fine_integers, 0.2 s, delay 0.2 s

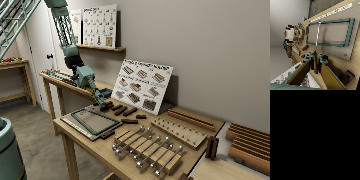R 568 -163 70, 1 -78 -63, -2 63 -78, 5. Base. Camera 13 -930 481, 70 62 -34, 66 -75 -1
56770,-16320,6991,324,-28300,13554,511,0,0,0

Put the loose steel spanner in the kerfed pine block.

55983,-23496,7282,238,-29590,10187,20,-4,19,5
